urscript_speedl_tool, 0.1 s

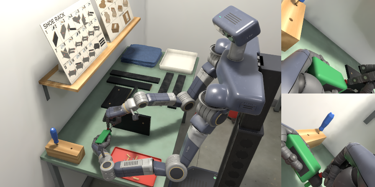R -169 964 938, -34 94 -4, -93 -34 -11, 0, tips 21 44 80, 17 48 124, 6 44 75, -10 40 66, -22 39 60. L -185 991 883, 30 9 95, 93 -26 -27, 35, tips 15 -23 124, 21 -73 125, 5 -74 126, -13 -67 122, -28 -69 109. Base. Camera 1093, 0 62 79, 100 0 0

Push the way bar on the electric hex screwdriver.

speedl(in_tool([0.000, 0.000, 0.000, 0.00, 0.00, 0.00]), a=5) # right
rq_move(255) # right
set_thumb([0.000, 0.000, 0.000]) # right
set_index([0.000, 0.000, 0.000]) # right
set_middle([0.000, 0.000, 0.000]) # right
set_ring([0.000, 0.000, 0.000]) # right
set_little([0.000, 0.000, 0.000]) # right
speedl(in_tool([0.000, 0.000, 0.000, 0.00, 0.00, 0.00]), a=5) # left
rq_move(201) # left
set_thumb([0.000, 0.000, 0.000]) # left
set_index([0.000, 0.000, 0.000]) # left
set_middle([0.000, 0.000, 0.000]) # left
set_ring([0.000, 0.000, 0.000]) # left
set_little([0.000, 0.000, 0.000]) # left
set_base([0.000, 0.000, 0.00])
